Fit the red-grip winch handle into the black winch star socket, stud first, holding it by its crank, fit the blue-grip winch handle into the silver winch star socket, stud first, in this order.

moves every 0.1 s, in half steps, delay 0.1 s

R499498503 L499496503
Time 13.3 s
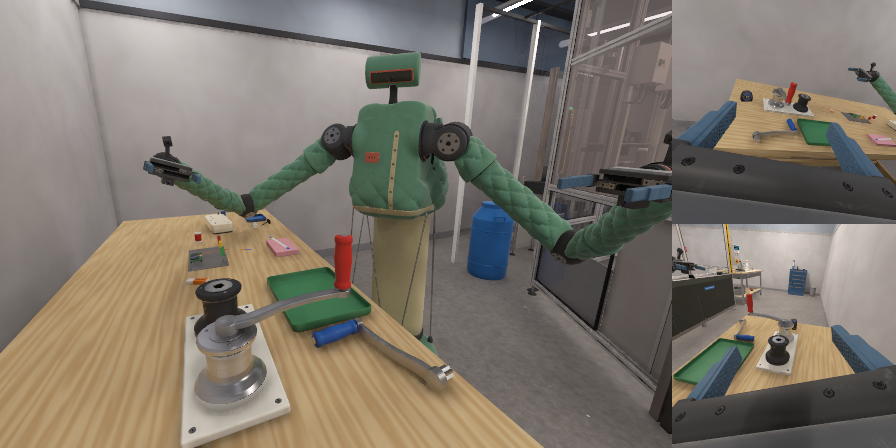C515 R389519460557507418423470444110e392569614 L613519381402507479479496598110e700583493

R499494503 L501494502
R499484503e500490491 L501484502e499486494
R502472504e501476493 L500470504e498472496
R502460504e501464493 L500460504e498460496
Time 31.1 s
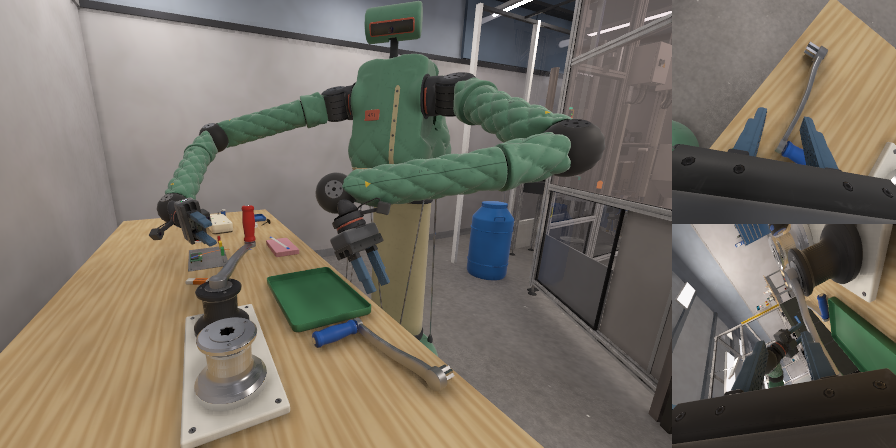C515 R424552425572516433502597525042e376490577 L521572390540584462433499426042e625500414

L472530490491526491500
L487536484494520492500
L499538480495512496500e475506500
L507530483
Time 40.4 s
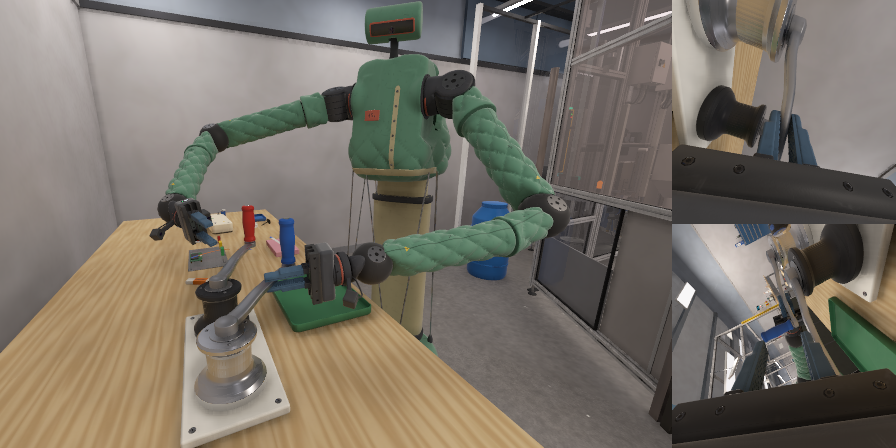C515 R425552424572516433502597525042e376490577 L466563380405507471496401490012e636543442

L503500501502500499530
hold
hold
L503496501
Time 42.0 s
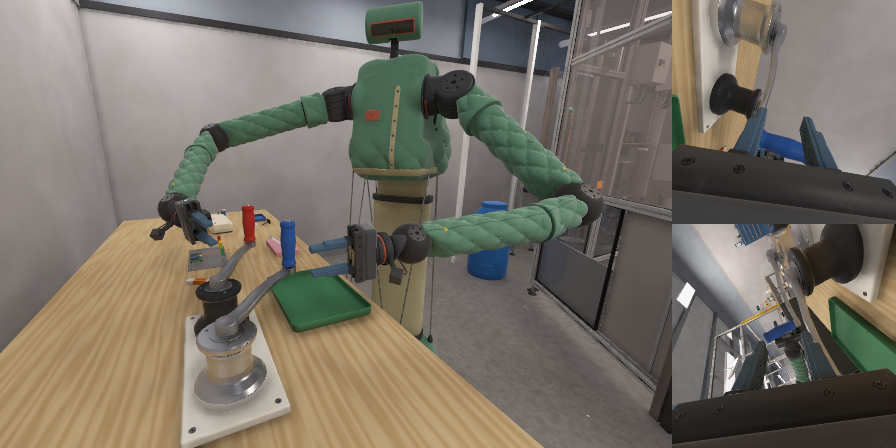C515 R425552424572516433502597525042e376490577 L490553387405508471495401489042e661536445

L514484506
hold
hold
hold
L503496501
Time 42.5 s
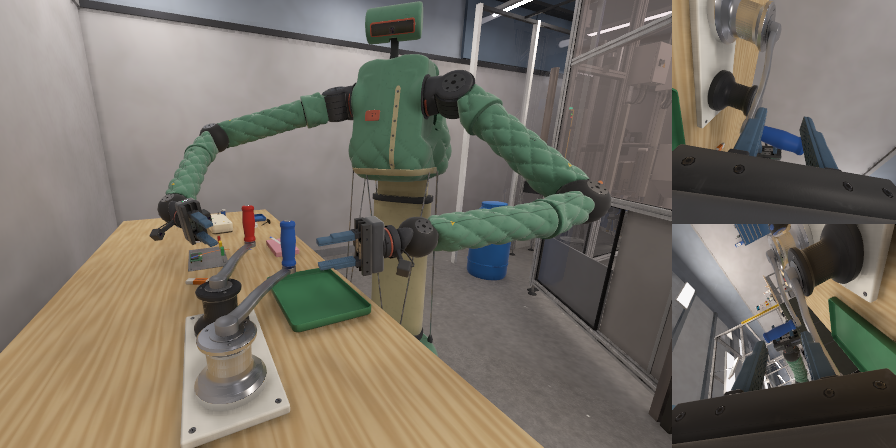C515 R425552424572516433502597525042e376490577 L492552387405508471495401489042e663535445

hold
hold
hold
hold
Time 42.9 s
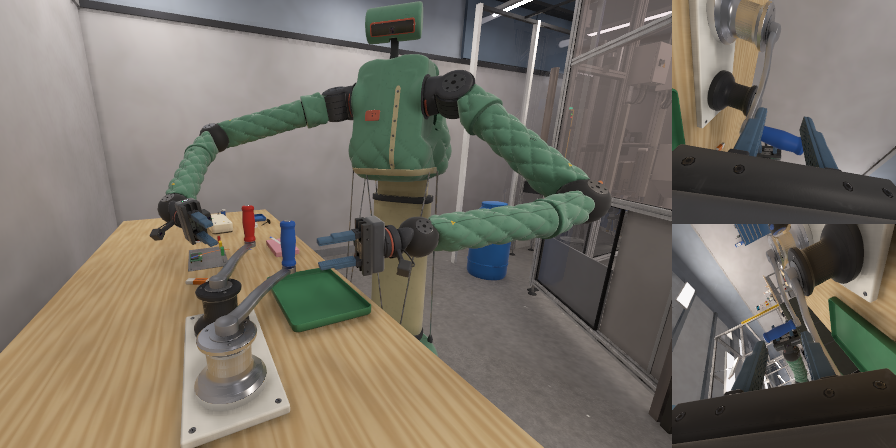C515 R425552424572516433502597525042e376490577 L492552387405508471496401489042e663534445

hold
hold
hold
hold
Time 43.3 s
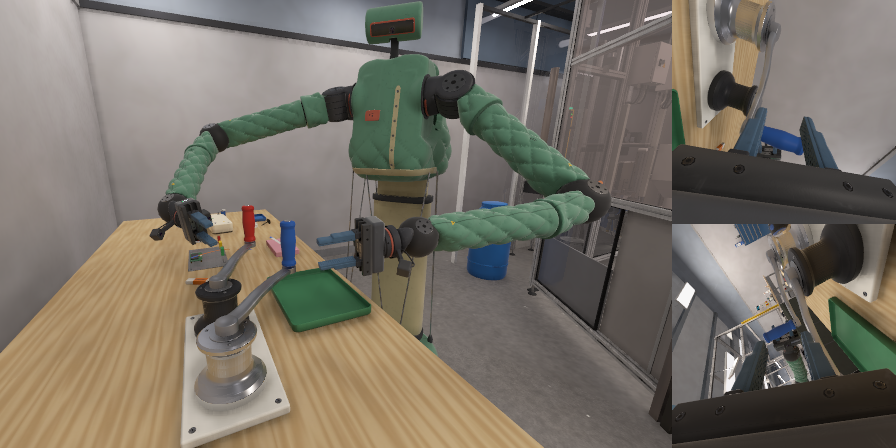C515 R425552424572516433502597525042e376490577 L492552387405508471496401489042e663534445

done
